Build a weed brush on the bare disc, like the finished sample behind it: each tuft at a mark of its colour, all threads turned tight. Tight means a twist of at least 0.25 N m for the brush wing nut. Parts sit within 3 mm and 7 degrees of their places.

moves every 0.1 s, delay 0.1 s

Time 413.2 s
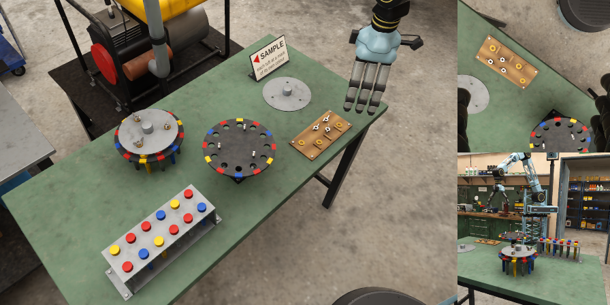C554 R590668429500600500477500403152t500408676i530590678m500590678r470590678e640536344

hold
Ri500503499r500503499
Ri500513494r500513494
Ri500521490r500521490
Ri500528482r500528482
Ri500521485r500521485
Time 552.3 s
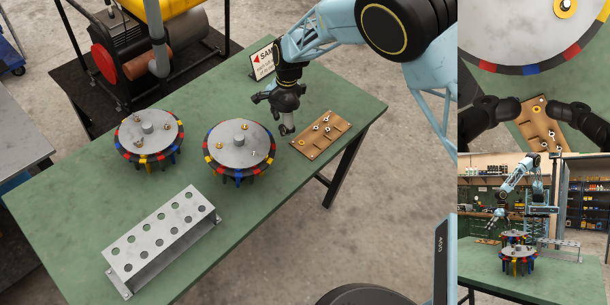C554 R545722437500600500478500597026t500474658i530625657m500523660r470625657e563570361

R537543515500511500500e502525530
R537542515501512500500
R534540514501511500500
R526531511501508500500
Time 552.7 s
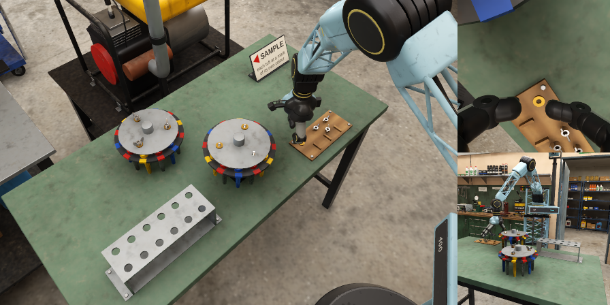C554 R559740443500600500494500600026t500474658i530625657m500523660r470625657e564581373

R518520508501506500500
R508509503
hold
hold
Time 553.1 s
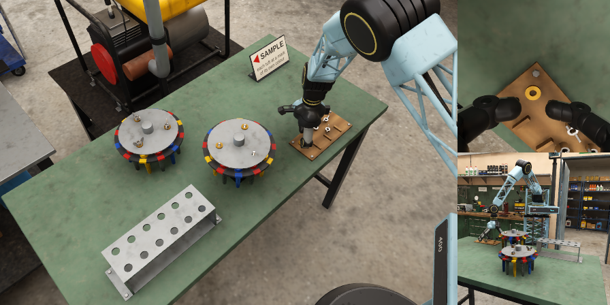C554 R566748446500600500501500600026t500474658i530625657m500523660r470625657e565584377

hold
R501509500
R502518501
R502522501
R500516501t500502500m500499500
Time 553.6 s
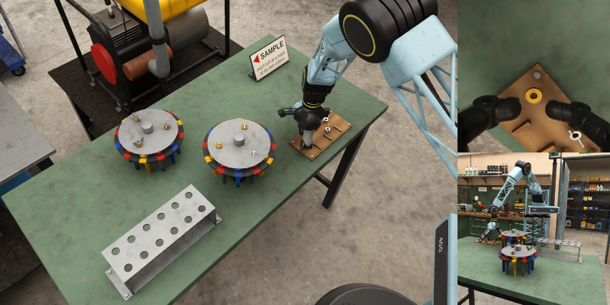C554 R566752446501600500501500600026t500474658i530625657m500523660r470625657e565588380

R500509499500500501500t500505500m500495500
R500504499
Rt500505500m500495500
R500500500t500504500m500495500
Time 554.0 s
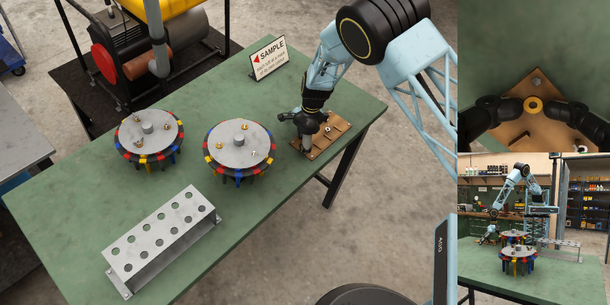C554 R566756446500600500501500600018t500478658i530625657m500519660r470625657e566590382

Rm500495500
Rt500499499m500499499
Rt500501498i500496503m500496498r500498502
Ri500493506m500496497r500494506
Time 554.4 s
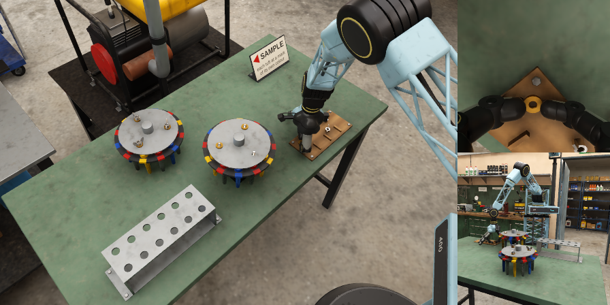C554 R566756446500600500501500600016t500479658i530624657m500517660r470624657e566589382

Rt500503498i500493506m500495498r500492507
Ri500492506r500492507
R500498500i500492506r500492506
R500497500i500492506
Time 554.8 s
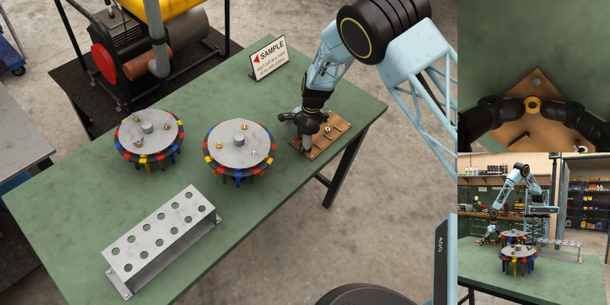C554 R566756446500600500501500600015t500478658i530615665m500517660r470615665e566589382

R500493500i500492505r500495503
R500489500i500492505r500495503
R499478499i500492505r500494504
R497468497500502500500i500493504r500493504
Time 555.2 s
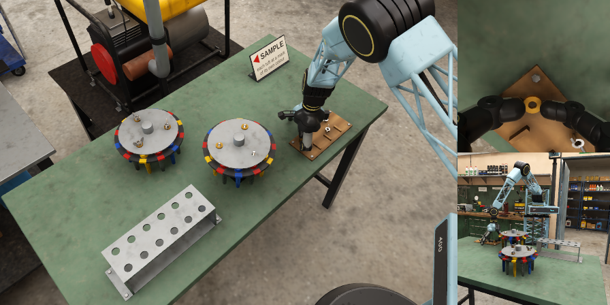C554 R566749446500600500501500600015t500478658i530604671m500517660r470608670e566586380

R488459490500507500500
R479456482499512499500
R471456475499516499500i500498501r500497502
R469458473499518499500e479478452
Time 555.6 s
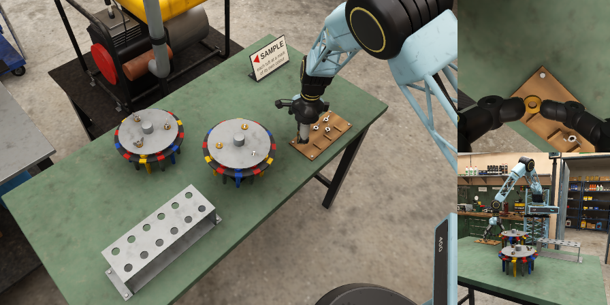C554 R559734440500600500516500599015t500478658i530601673m500517660r470603672e563575366

R468459473500518500500e481480451
R467460473500518500500e484481452
R469462473499519499500
R470466475499519499500r500501499
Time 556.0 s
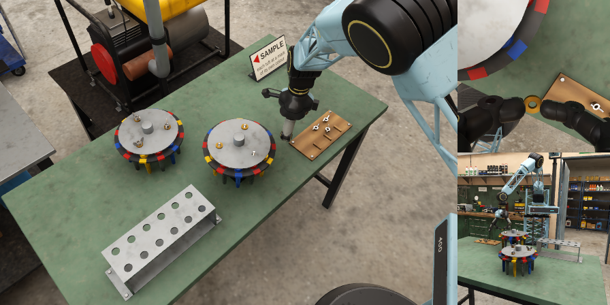C554 R546717429500600501541500591015t500478658i530600674m500517660r470601674e556566347

R473475478499519499500
R477484481499519500500
R480491483499520500500r500499500
R482495485500520500500
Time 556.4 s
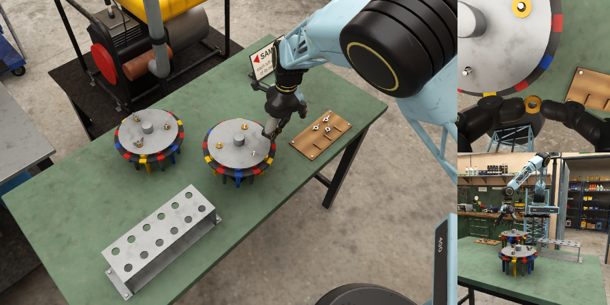C554 R535709420500600500567500574015t500478658i530600674m500517660r470601673e552564335

R482497485500520500500
R483499486500519500500
R484500487500519500500
R484501486500519500500
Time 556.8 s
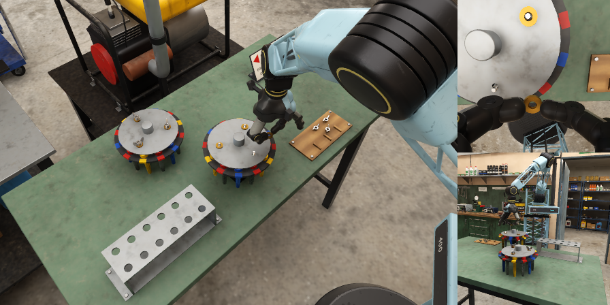C554 R529709415500600500585500553015t500478658i530600674m500517660r470600673e547566327

R481502484500519500500
R479505482499517500500
R481509485500510500500
R486510488500504500500
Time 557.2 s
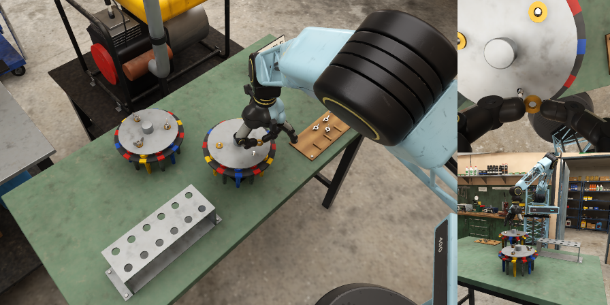C554 R521711409500600500593500536015t500478658i530600674m500517660r470600673e542569320

R493507493
hold
R500500500
hold
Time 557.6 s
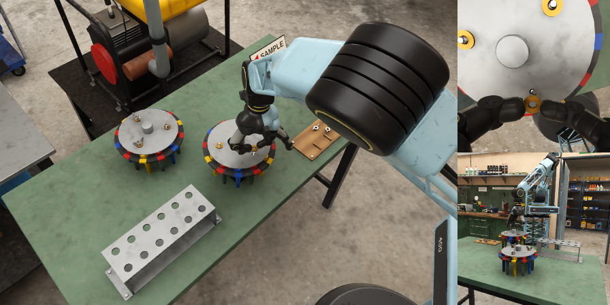C554 R519712407500600500594500535015t500479658i530600674m500517660r470600673e541570319

hold
R500506501e496506500
R500511501
R500514501
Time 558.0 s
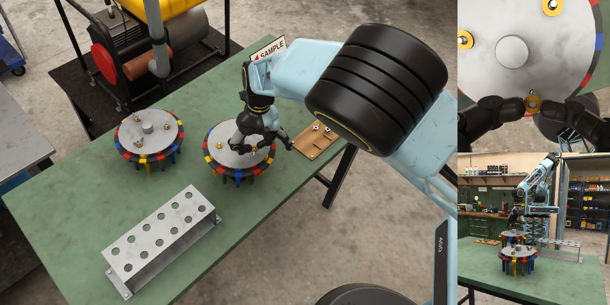C554 R519715407500600500593500535015t500479658i530600674m500517660r470600673e540572320

R500511500
R501510500
R500509500
R499507500
